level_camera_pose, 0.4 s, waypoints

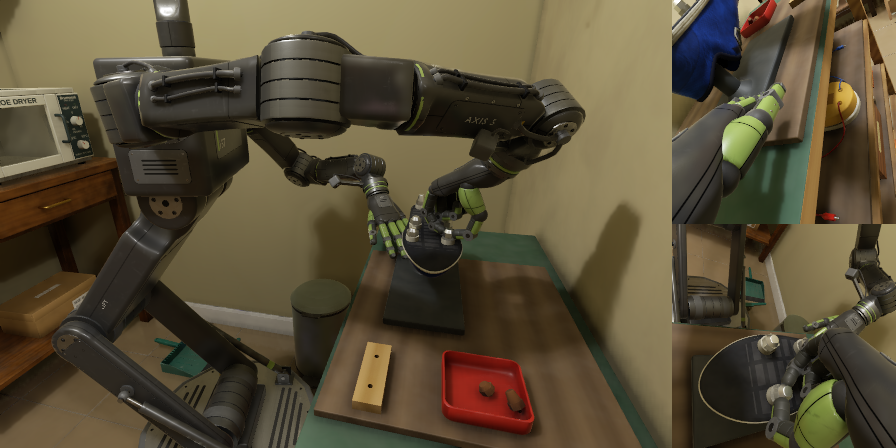R 177 246 534, 0 100 -1, -63 0 77, 5, tips 18 32 106, 18 60 108, 6 44 65, -10 42 58, -22 41 52. L 106 403 804, 5 99 -15, -26 16 95, 28, tips 56 -104 74, 26 -141 101, 4 -153 102, -18 -145 97, -40 -123 85. Base. Camera 400, -1 38 93, 100 2 0
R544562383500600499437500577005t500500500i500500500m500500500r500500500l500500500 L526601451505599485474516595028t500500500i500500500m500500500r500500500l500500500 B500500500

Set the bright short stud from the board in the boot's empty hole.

R545562382500600500524500597000t501502498i501495498 L526604452501600492474508596013i501497496m501526520
